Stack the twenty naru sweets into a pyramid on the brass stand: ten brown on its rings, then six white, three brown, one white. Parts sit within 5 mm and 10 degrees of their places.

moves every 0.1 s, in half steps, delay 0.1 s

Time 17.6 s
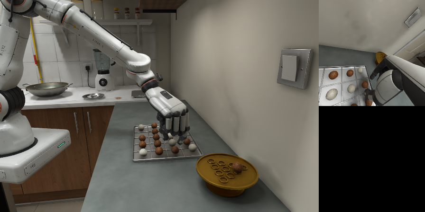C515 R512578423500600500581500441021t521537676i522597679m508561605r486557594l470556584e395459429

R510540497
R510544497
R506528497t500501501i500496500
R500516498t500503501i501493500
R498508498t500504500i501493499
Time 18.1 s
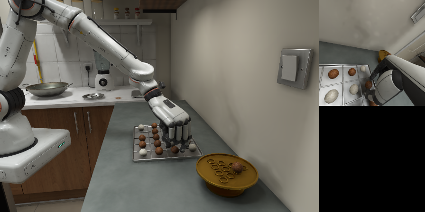C515 R514587423500600500581500441018t521538677i522594679m508561605r486557594l470556584e401462430

R498502500t500506500i501493500
Rt500505500i500494500
Rt500500499i499499500
Rt500503499i500496498m500500499r500500499l500500499
R498496498t500506498i500494497m501500495r500500496l500500496
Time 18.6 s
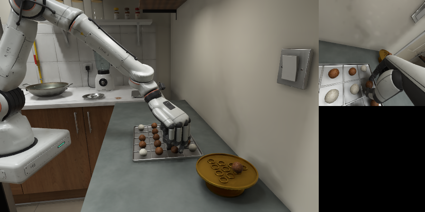C515 R514588423500600500581500441013t521541677i523588678m508562605r486557594l470556584e401462430

R499482496i500495498r500500496l501500496
R505468491t501508499i500495499m500500495r500500496l501501496
R525458474500502500500t501507499m500500496r500500496l501501496
R548456455500506502500m500500496r500501496
R567456441498510502500m500500496r500501496l500501497
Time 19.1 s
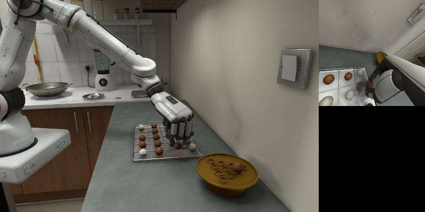C515 R520580418500600500580500439012t521542677i522588678m509562597r486557586l470557577e402462428

R574460434498510502500m500500496r500501496l500501497
R578462431498510502500
R579464429496512501500t500506498i501494498m500501497r499502498l500501498
R578470431496512501500
R579472429496512501500
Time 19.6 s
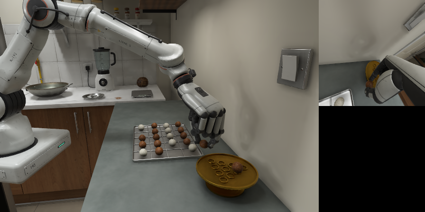C515 R541571399496600499573502432012t521542676i522588678m509563592r486559582l469558574e417472423

R577476429496512499500
R574480436496510499500
R561486445496508499500
R549494457498508498500
R532498469498506498500
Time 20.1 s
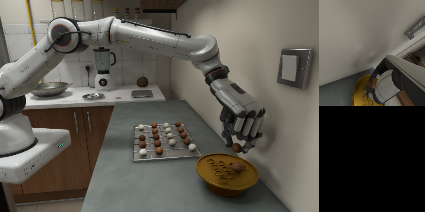C515 R559567383494600497566502425012t521542676i522588678m509563592r486559582l469559574e434491418

R518500481
R507500493
hold
hold
hold
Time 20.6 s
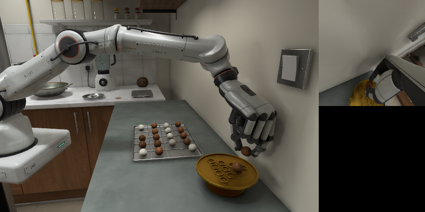C515 R562567381495600496566501424012t521542676i522588678m509563592r486559582l469559574e437496417

R496516499
R494532497
R494536497
R494526497
R494516497
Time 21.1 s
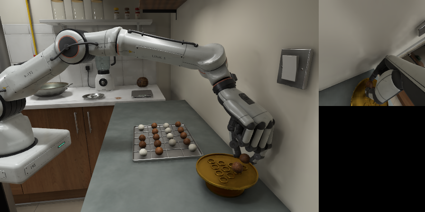C515 R561574380495600496566501425012t521542676i522588678m509563592r486559582l469559574e437496417

R494510497t500505499i500496499r500501499
R496504499t500502500i500498500r500501500
R498502498t500499500i500501500r500499500
Rt500499500i500501500r500499500
Rt500498500i500502500
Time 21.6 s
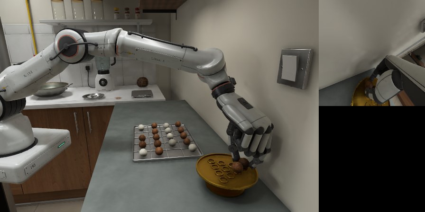C515 R561576380495600496566501425015t521540676i522589678m509563592r486559582l469559574e436495416

Rt500498500i500502500
hold
Ri500503500m500498504r500499503l500499502
R496490501t500498500i499505500m500497506r500497505l501496504
R496476501m500497506r500499508l501498507
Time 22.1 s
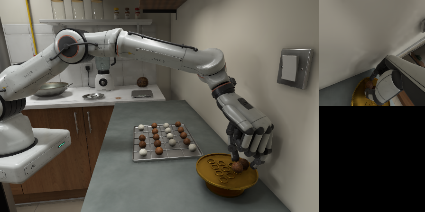C515 R561576380495600496566501424018t521538676i522594678m509561595r486557585l469556576e436495416

R489464512500498500500t501498500m499501508r500500506
R478460533500494500500i500501500r500501505l500500503
R463466557502488498500m500502505r500500503l500500503
R450482577502484498500m500501503r500500503
R443496586502480500500l501500503
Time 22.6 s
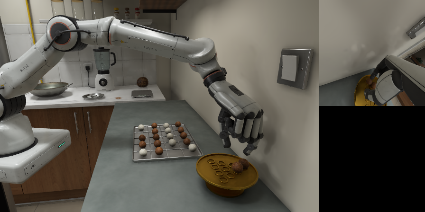C515 R554568391497600497571500430022t521536676i522597678m509562604r486557593l469556583e427482421

R444502590504478499500
R445506586504480499500
R445510586504480499500
R443512588504478499500
R443514586504478499500
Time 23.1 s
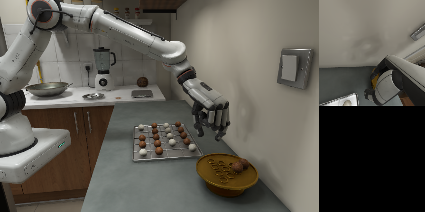C515 R539570416499600498584500446022t521536676i522597678m509562605r486557594l470555585e412469427

R445518584504480499500
R447524584504480499500
R453524573502482500500
R465522553502486500500
R478518533504490501500
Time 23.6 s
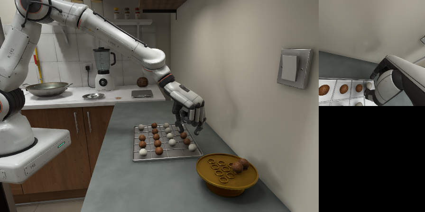C515 R527576436501600499592499461022t521536676i522597678m509562605r486557594l470555585e404463432

R486514518504494501500
R491508507502496500500
hold
hold
hold
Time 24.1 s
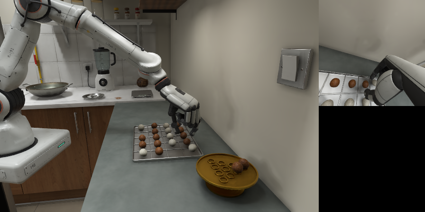C515 R525579439500600500593500464022t521536676i522597678m509562605r486557594l470555585e403463432

hold
hold
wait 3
R506518501
R512538502
R512540502
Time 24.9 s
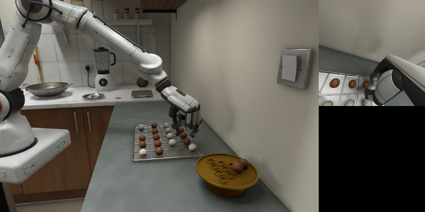C515 R527583439500600500593500464022t521536676i522597678m509562605r486557594l470555585e406465433

R506528501t500502500i500497500
R500514500t500504500i500495500
R498506500t500504500i500495500
R498500498t500504500i500495500
R498502498t500503500i500495500
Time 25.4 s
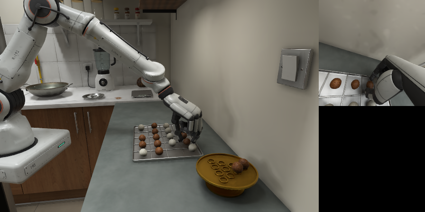C515 R528587440500600500593500464015t522541676i522592678m509562605r486557594l470555585e409466433

Rt500503500i500494500
Rt500503500i500497500
R498498498t500502500i500497499r500500499l500500499
Rt500505499i501494498m500500496r500500496l500500497
R498496498l501500496
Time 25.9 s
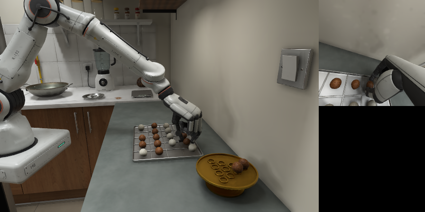C515 R528588440500600500593500464012t522542677i522588678m509562604r486557592l470555583e409467433

R497484496t500507498i501493498m500500495r500500496l501501496
R501468490m500500496r500500496l501501496
R512456468498492500500m500500496r500500496l501501497
R523454442498484498500m500500496r500501496l500501497
R529460430498478498500m500500496r500501496l500501497
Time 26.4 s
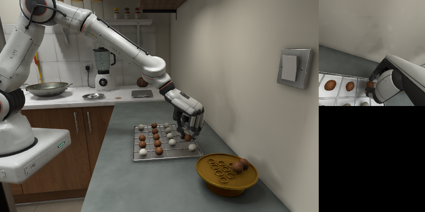C515 R531580433501600499595499470011t521543676i522587678m509563597r486557586l470557577e407465430

R527466430498474498500m500500496l500501497
R527470432497474496500m500500496r499501498l500501498
R527472432496474497500
R525476432496474499500r499502499
R525476432496474499500
